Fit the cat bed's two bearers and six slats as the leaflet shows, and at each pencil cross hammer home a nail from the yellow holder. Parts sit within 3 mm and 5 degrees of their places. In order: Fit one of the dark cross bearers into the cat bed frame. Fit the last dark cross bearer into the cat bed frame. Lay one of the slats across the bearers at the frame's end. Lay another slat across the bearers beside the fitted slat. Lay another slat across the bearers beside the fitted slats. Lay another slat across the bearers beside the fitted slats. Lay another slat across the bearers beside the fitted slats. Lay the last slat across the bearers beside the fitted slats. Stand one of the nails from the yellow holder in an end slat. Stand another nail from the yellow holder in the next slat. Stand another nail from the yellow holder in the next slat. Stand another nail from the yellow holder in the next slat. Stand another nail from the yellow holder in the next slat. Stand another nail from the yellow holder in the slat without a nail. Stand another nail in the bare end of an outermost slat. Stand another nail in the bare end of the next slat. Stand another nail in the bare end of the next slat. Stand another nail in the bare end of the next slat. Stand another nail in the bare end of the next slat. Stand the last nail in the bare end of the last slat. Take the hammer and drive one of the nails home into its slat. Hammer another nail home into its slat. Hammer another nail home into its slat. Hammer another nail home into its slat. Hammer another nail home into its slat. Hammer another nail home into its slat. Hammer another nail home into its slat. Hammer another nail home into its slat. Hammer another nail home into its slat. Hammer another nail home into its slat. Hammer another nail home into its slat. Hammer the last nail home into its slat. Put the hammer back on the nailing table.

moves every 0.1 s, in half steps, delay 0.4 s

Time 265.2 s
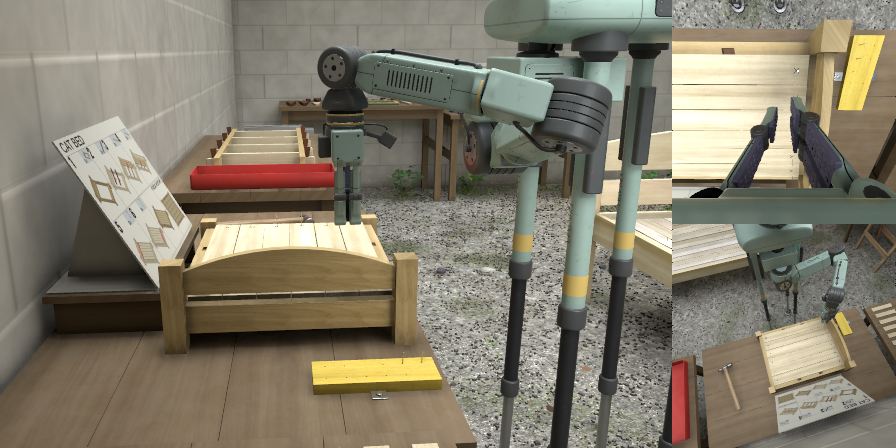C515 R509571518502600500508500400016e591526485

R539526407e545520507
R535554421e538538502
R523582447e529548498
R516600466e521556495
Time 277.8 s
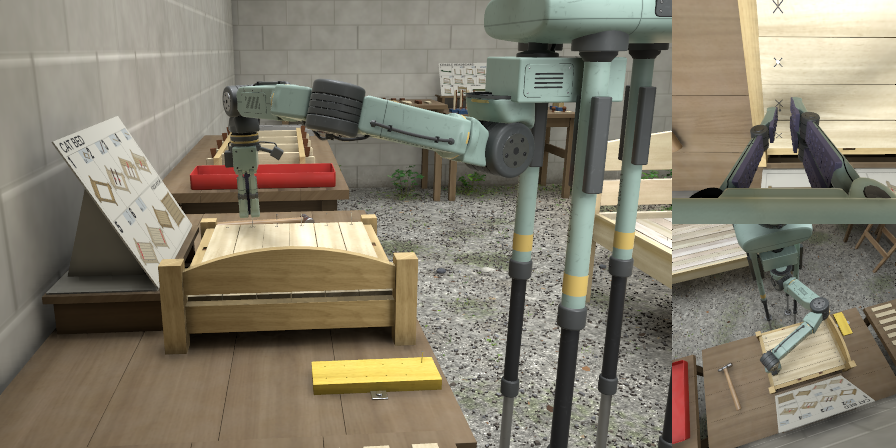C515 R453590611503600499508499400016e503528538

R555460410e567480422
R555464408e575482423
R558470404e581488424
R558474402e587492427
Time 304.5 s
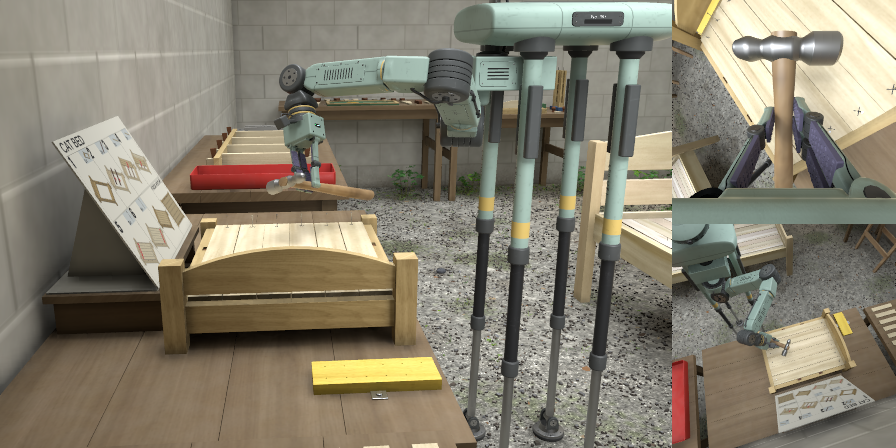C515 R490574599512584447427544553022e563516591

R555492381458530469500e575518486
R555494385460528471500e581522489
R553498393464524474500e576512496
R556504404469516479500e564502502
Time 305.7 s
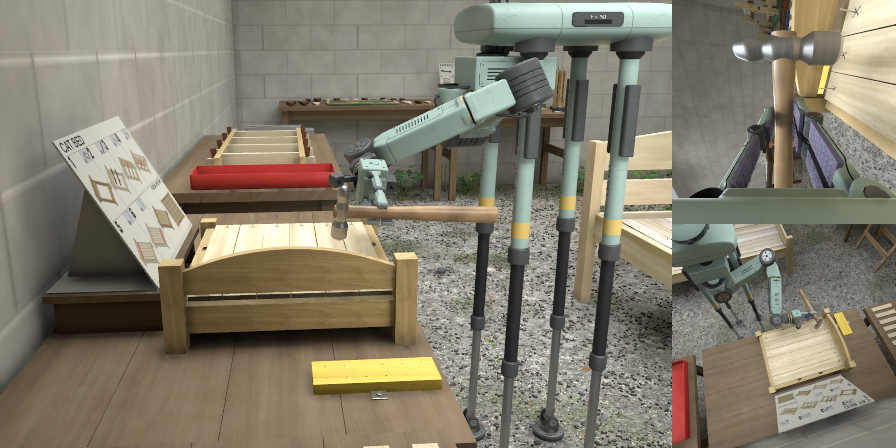C515 R525574533508520402491598519022e601522587

hold
R498498500498500502500
hold
hold
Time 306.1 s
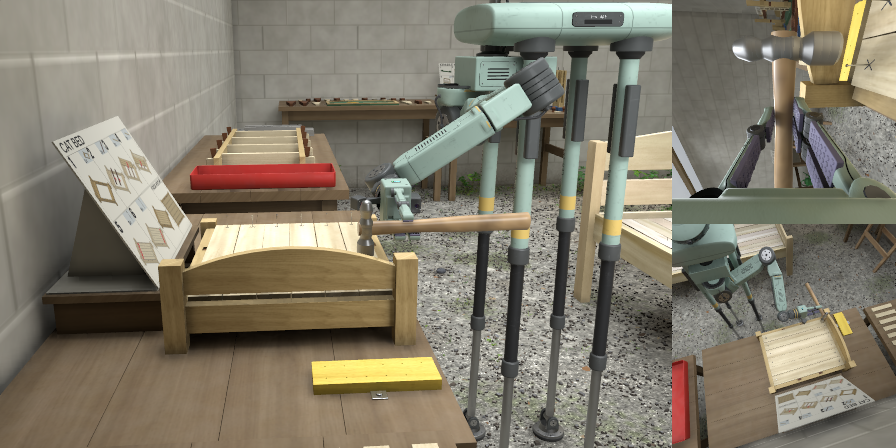C515 R534577521507508401500600508022e605522587

R481418481500502502500e520482511
R472372469500504502500e541494513
R512502490e545554495
R552660516e532610479
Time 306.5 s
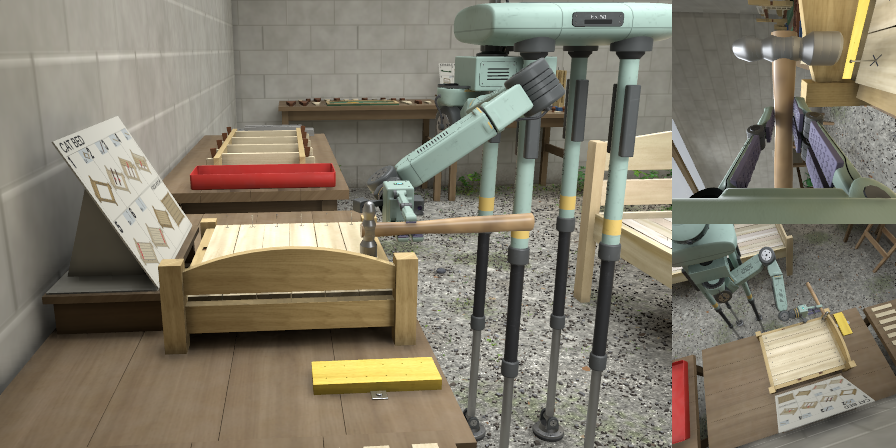C515 R535577520507507401500600507022e605522587

R515562504496502499500e509538491
R460366484e487430516
R473404494e488436512
R527600519e502536490
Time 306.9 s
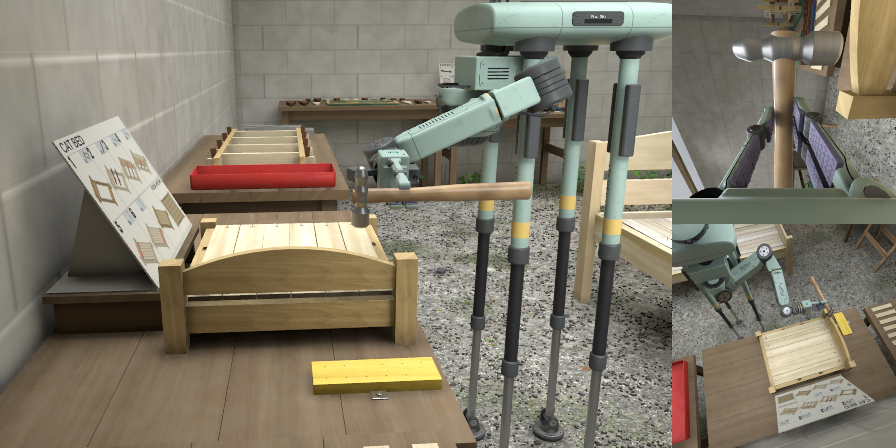C515 R533565516506508401499600508022e611524588

R548674518497502508500
R498490486494500536500
R461344465496500548500
R486458496502500498500
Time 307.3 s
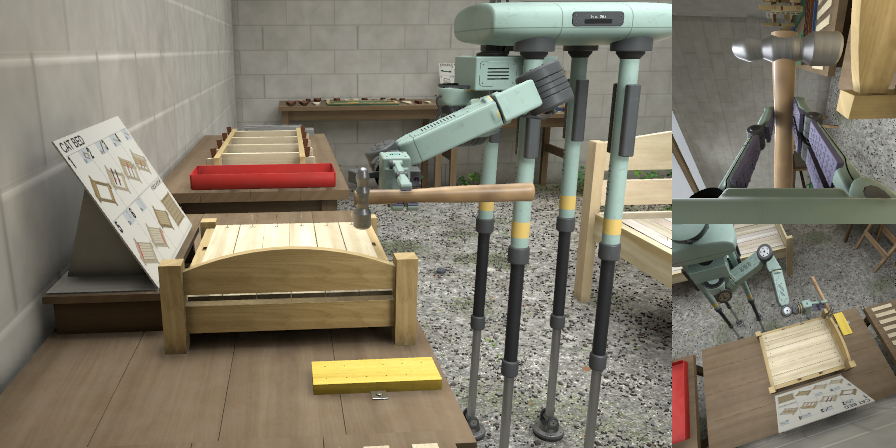C515 R532563516505507400499600507022e611523589

R533630536507500455500
R505534505499502492500e501516496
R465364466493500541500
R497464493501498506500
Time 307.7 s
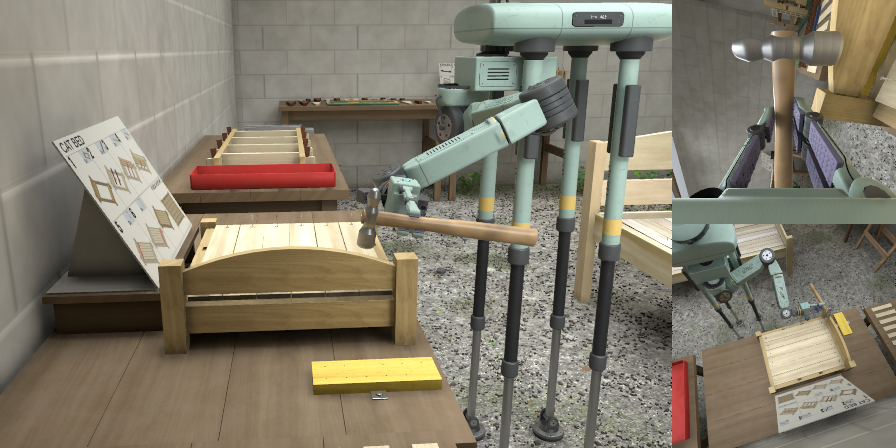C515 R534568514504505400480598504022e613528588

R533626536504500460500
R505536507499502492500
R467368468495500542500
R497462493503498509500e505488505
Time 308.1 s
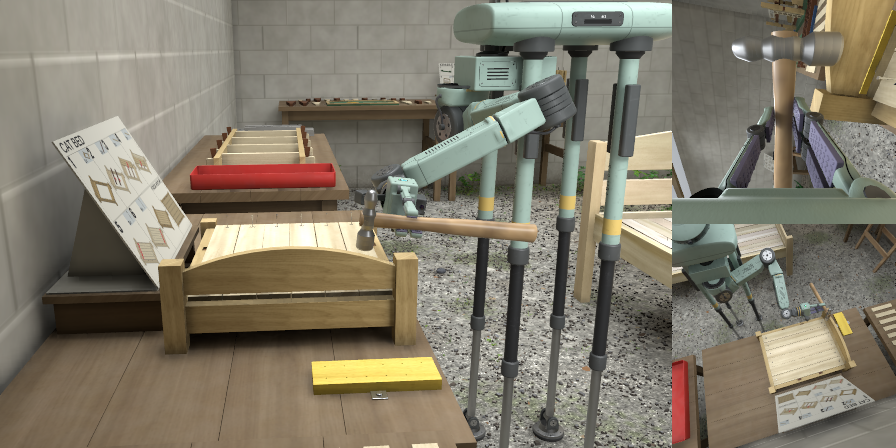C515 R533568514504505400482598504022e613528587

R533628534504500460500e490542486
R505542507500502490500
R465368468493500541500
R497464495501500508500
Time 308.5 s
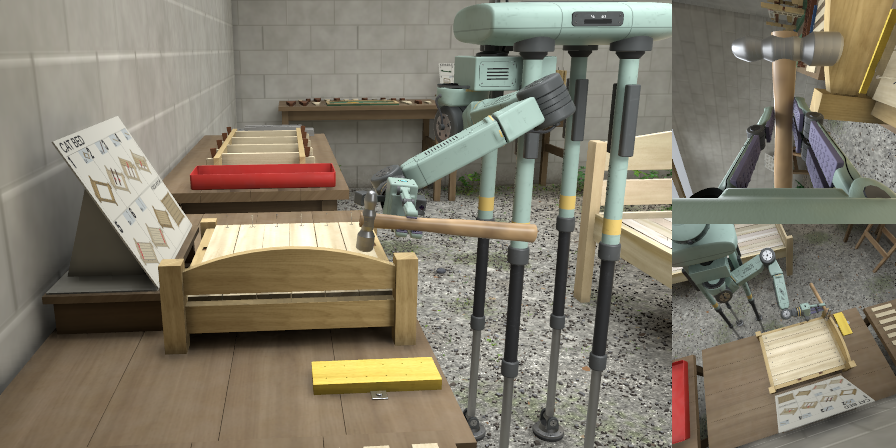C515 R533568514504505400483598504022e612527588

R535630536506502460500
R507540507499502492500
R467372468495498542500e511476510
R495464493501498508500
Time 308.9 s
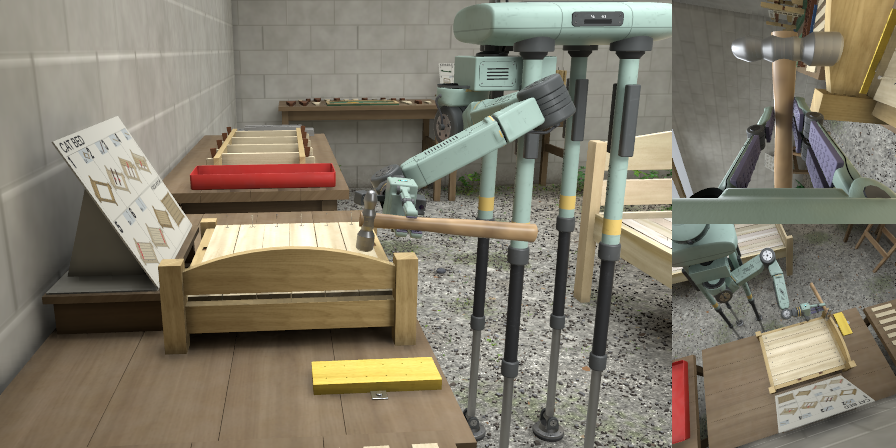C515 R533568514504505400483598504022e612528587

R535632536507500459500
R507542507500502490500
R467370468495500542500
R497466495503498509500
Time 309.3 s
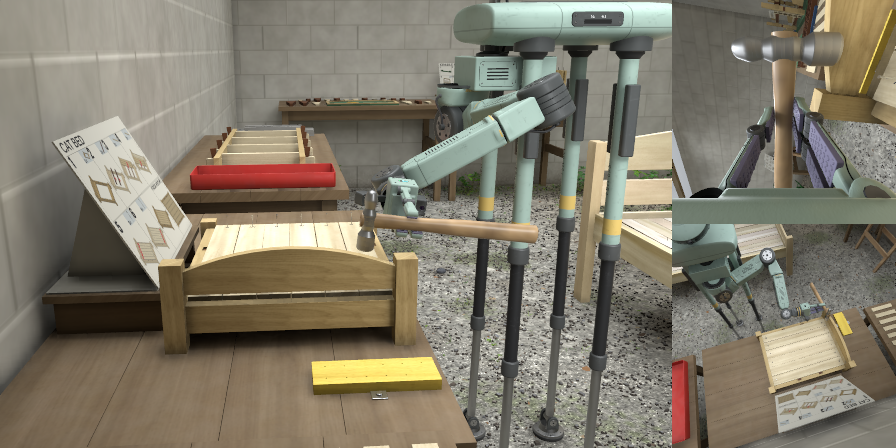C515 R533568514504505400482598504022e612528587

R535634536504500460500e488540486
R505542507497502491500e503516496
R467372468495500542500e514472512
R497464495503498509500e505486505
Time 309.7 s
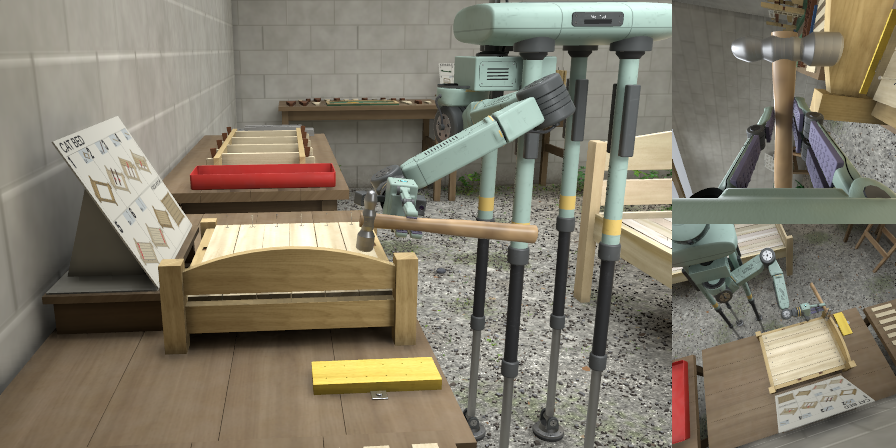C515 R533568514504505400483598504022e612527587

R535632536507500459500e488538486
R507544507500502490500
R463356468493500543500
R481392493501500518500
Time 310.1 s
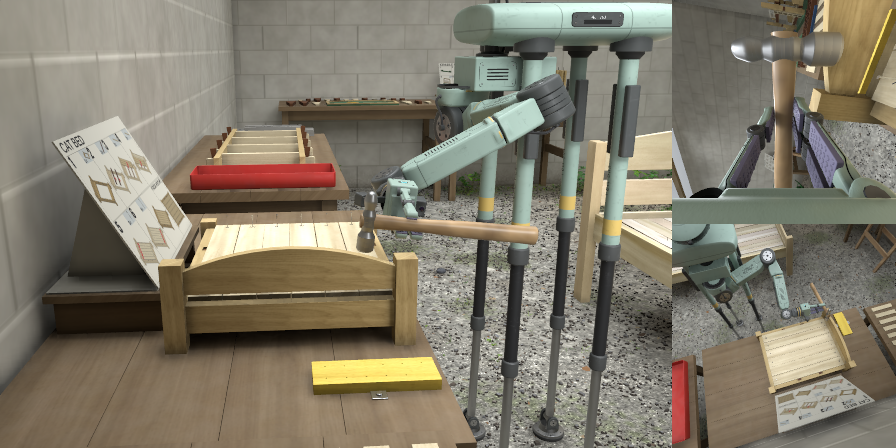C515 R533569514504505400482598504022e612528587

R516542537505502468500
R524602538505502458500
R512560516
R501524504
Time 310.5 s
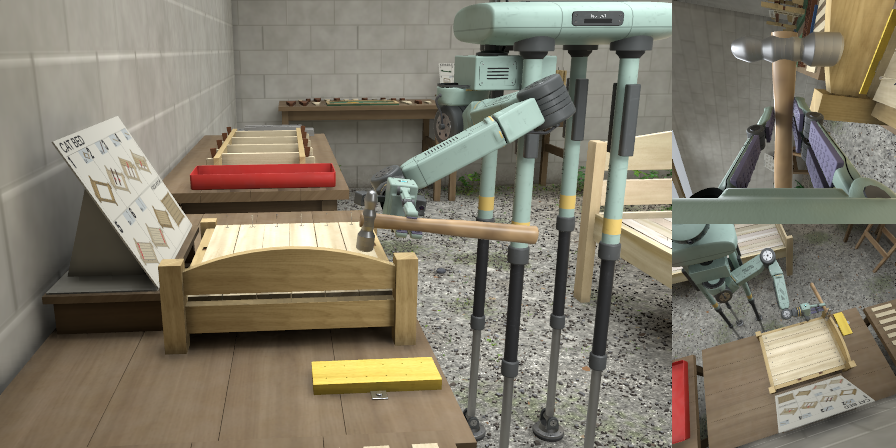C515 R533568514505505400482598504022e612528587

hold
hold
hold
R499484496499498506500
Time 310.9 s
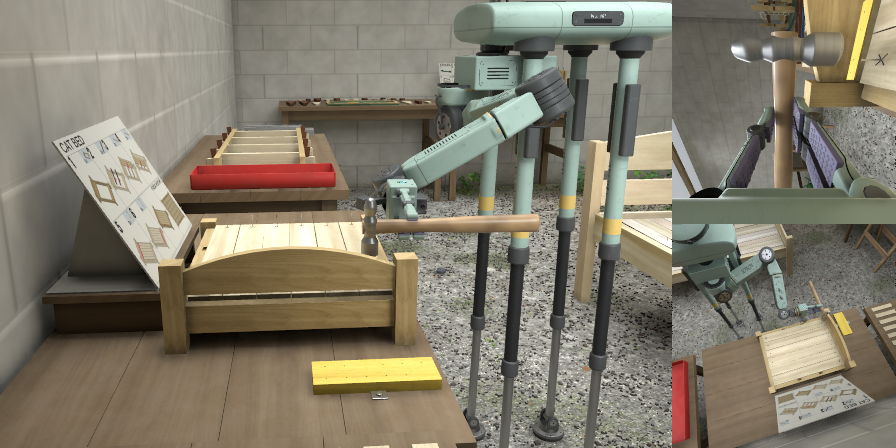C515 R535576519504507400499600506022e611527587

R482420473495494532500
R472382457494492550500
R503510492499494506500
R541662537505498454500e483558481
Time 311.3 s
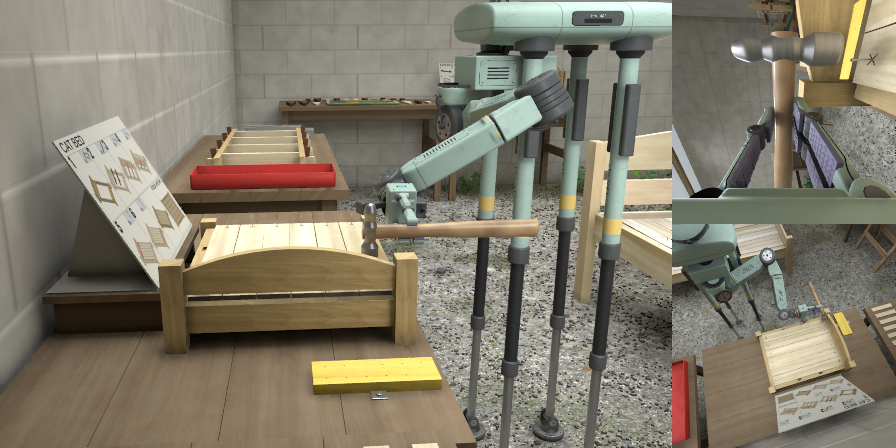C515 R535578520505507400499600507022e610528587

R512560514499502484500
R468376471494500540500
R489444490502498514500
R533626534506500460500
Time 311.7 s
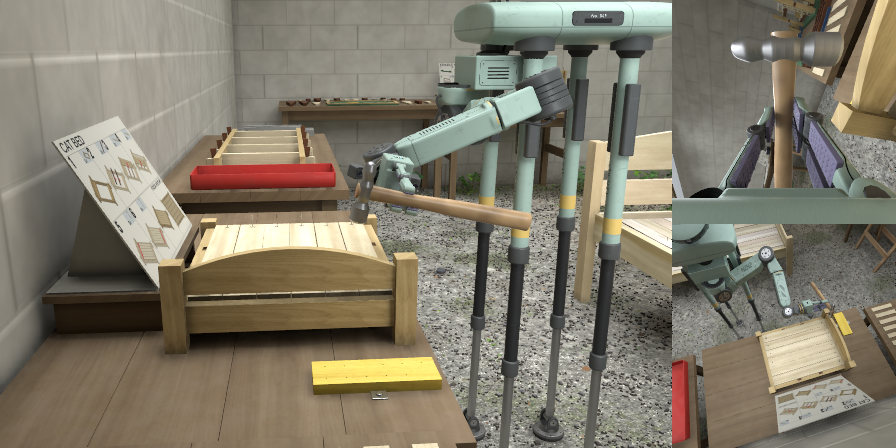C515 R533567515509507401482598506022e610527587

R512562512500502486500
R467372468493500541500e514470512
R491444491502498512500e509486506
R535632536507502459500
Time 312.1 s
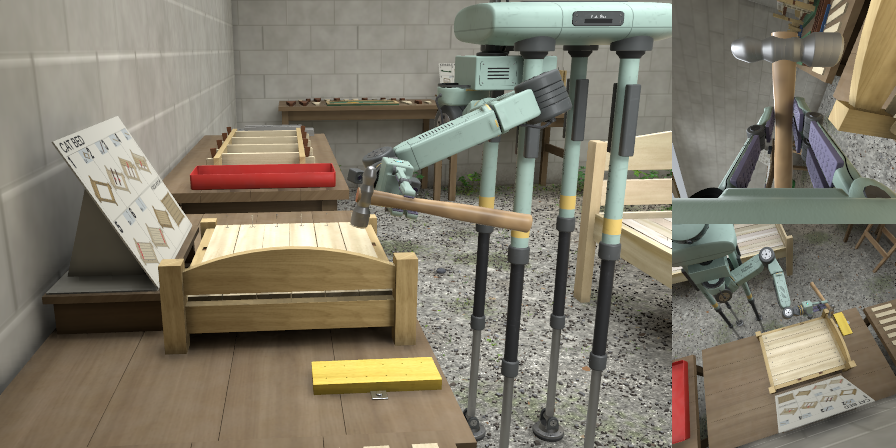C515 R533567515509507401482598505022e610527587

R512562512498502486500
R469376469493500541500
R489446490502498514500
R533626534506500460500
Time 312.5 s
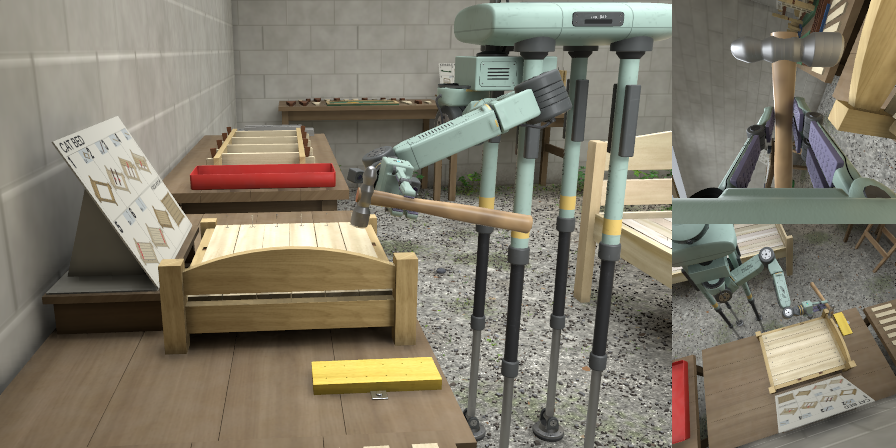C515 R533567515509507401482598506022e610528587

R512564512501502484500e499520496
R468376471494500540500e514472512
R491448493500498512500e505484505
R533632536505502458500e486540486
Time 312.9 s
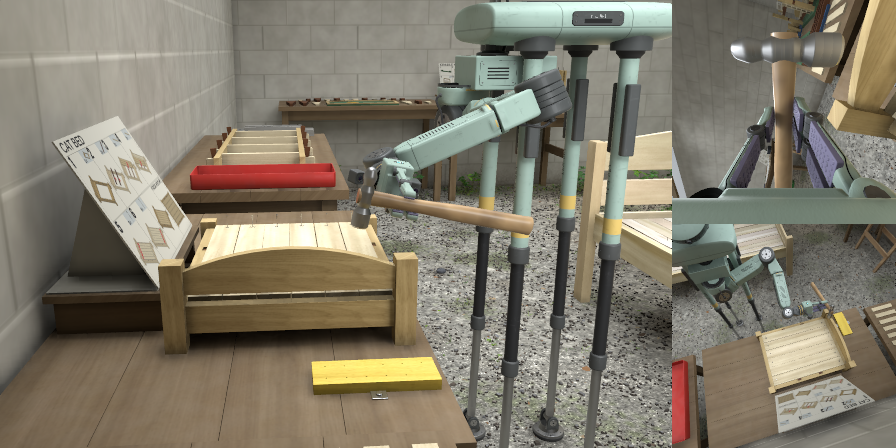C515 R533567515509507401482598505022e610527587

R513564510501502484500
R469374469495500542500
R491444491500498514500
R533628536504500460500
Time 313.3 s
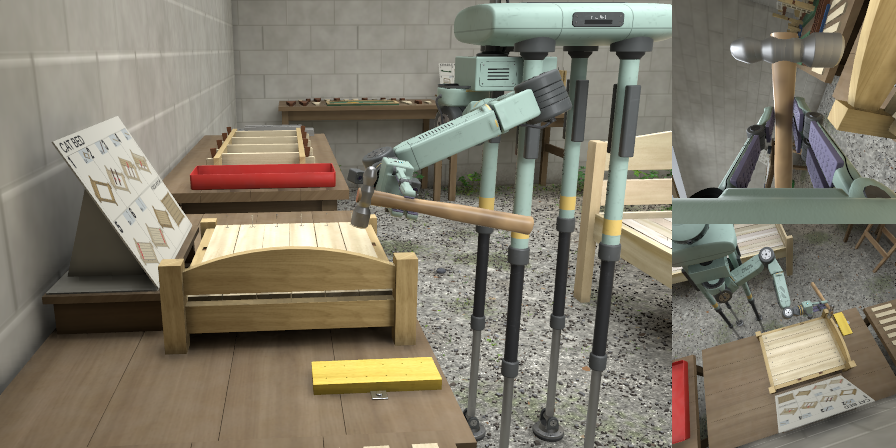C515 R533567515509507401482598505022e609528587

R512564512501502484500
R466374470495500542500e516470513
R491450493502498514500e507486505
R535630534504500460500e486542486
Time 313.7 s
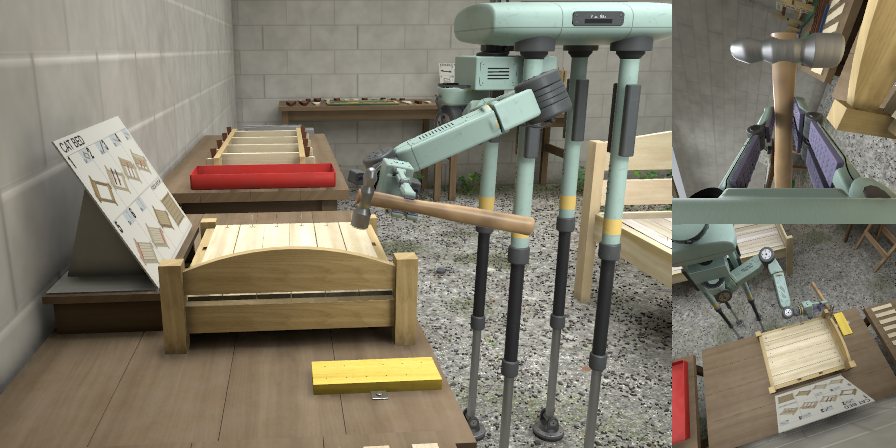C515 R533568515509507401482598505022e609527587

R513562510499502484500e499520494
R467370468495500542500
R491446491504498513500
R533628536506500460500
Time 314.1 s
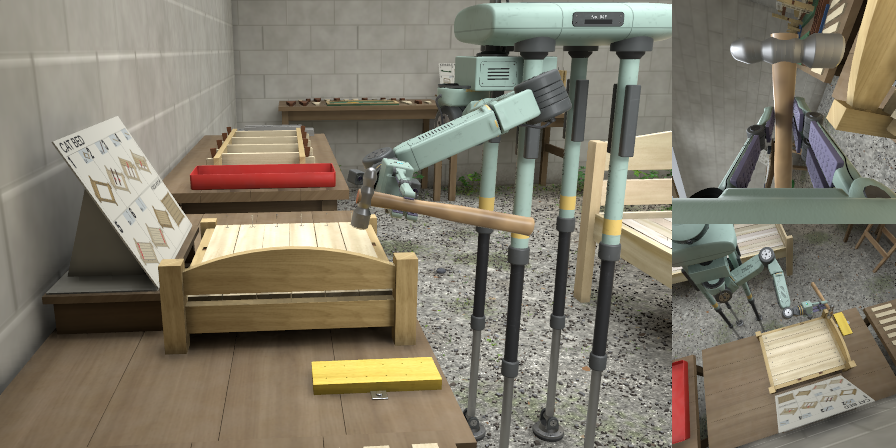C515 R533568515509507401482598505022e609528587

R511560510498502486500
R467374468493500541500e514470512
R493450493502498512500e509488506
R533626534506500460500
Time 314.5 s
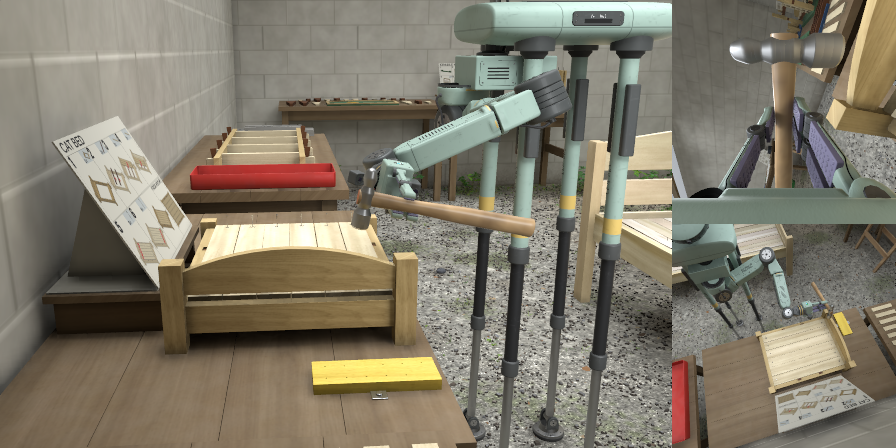C515 R533568515509507401483598506022e609528587

R513560510498502486500
R465360468493500543500
R478378488502500523500
R515532535505502470500
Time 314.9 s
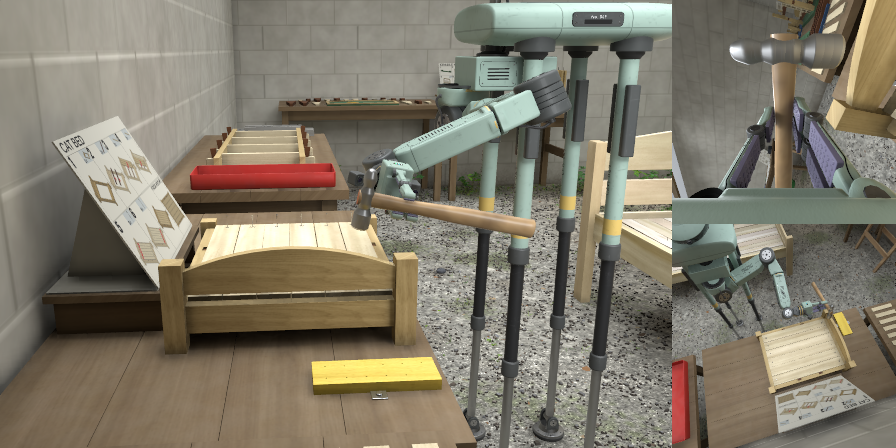C515 R533569515509507401483598506022e609528587

R524604538503502458500
R511566518
R503526505
hold
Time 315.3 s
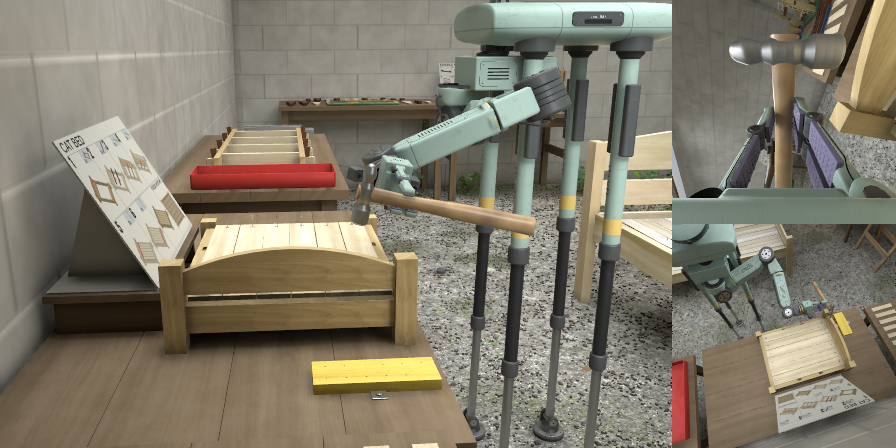C515 R532563515508507401480598505022e609525587

R500502500
R502500502500500500500
hold
hold
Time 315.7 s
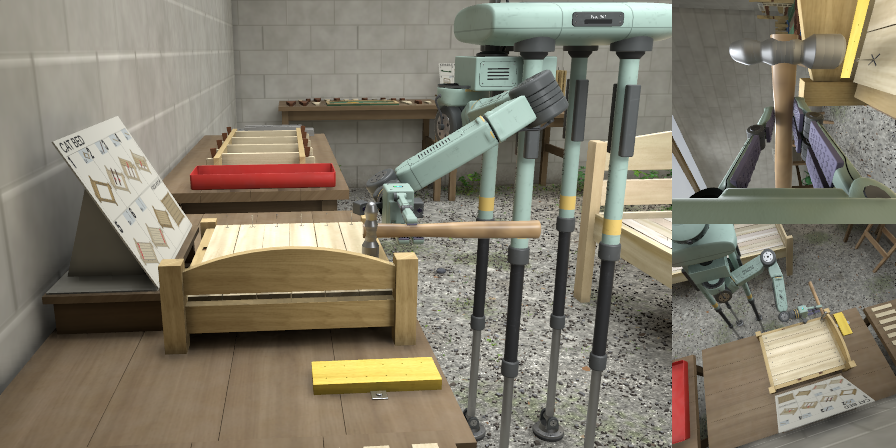C515 R535578520509507401499600506022e607528586

R478422472497490532500
R465380454496484550500e490496498
R498508489499486506500
R539664535503496454500
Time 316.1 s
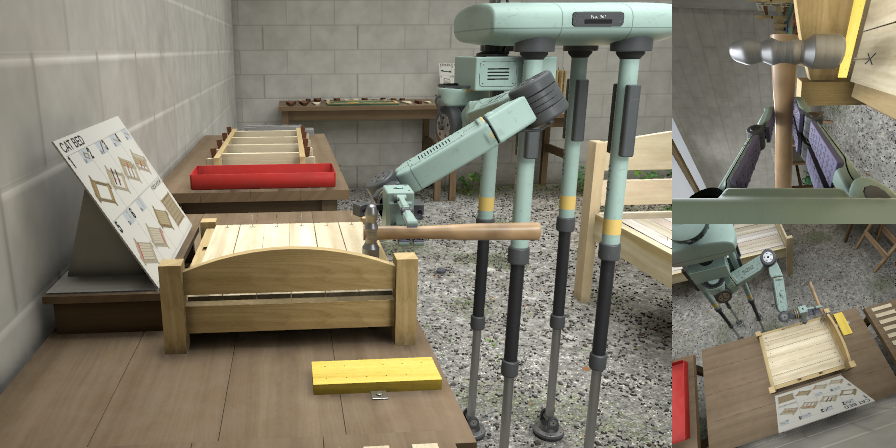C515 R535579520509507401499600507022e607528586

R512560512499502484500
R468372471496500540500
R489444490504498515500
R533626534506500462500
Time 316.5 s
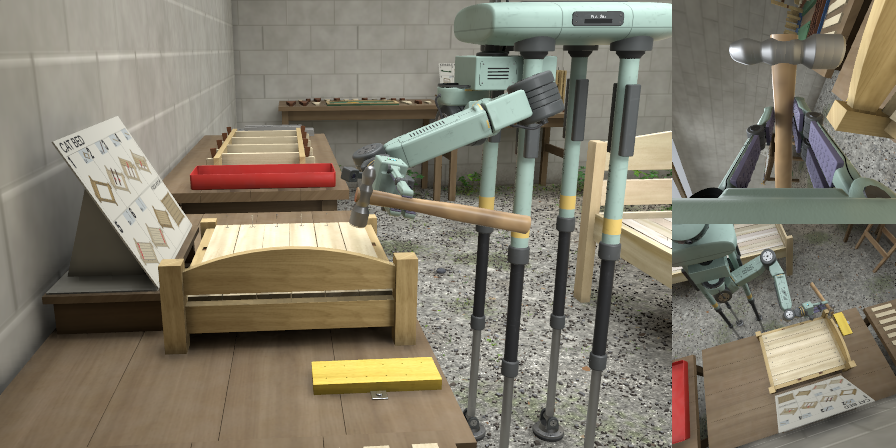C515 R532569515517509402482598506022e605529585

R510562512498502486500e499524494
R465370468493502541500e518466513
R491448491502500512500e511484506
R535630534505500458500
